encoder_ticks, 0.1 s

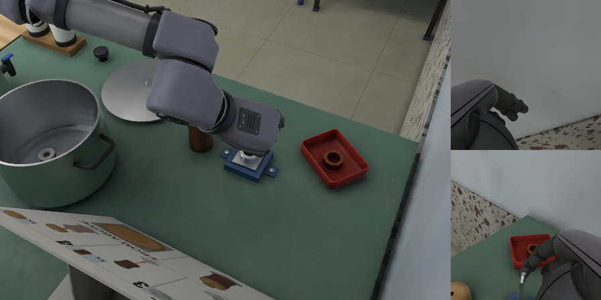R joints -11 23 85 58 -45 -13, 375 -324 98, -8 45 -89, 100 5 -7, 37, tips 15 10 125, 23 79 126, 5 44 68, -12 42 60, -27 39 55. L joints 35 -17 46 157 46 -164, 637 -18 204, 0 0 -100, -100 0 0, 96, tips 15 12 123, 26 -105 124, 5 -106 125, -16 -106 122, -40 -102 103. Torso joints 693. Base. Camera 411 -810 644, -11 62 -78, 99 15 -2
1926,2306,3010,2706,1533,1895,37,15,10,125,23,79,126,5,44,68,-12,42,60,-27,39,55,2442,1859,2572,3830,2572,182,96,15,12,123,26,-105,124,5,-106,125,-16,-106,122,-40,-102,103,693,0,0,2048

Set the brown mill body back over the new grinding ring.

1883,2344,3126,2678,1503,1996,36,15,11,125,23,81,126,5,43,73,-12,41,64,-28,38,58,2441,1859,2573,3829,2572,183,96,15,12,123,26,-105,124,5,-106,125,-16,-106,122,-40,-102,103,693,0,0,2048
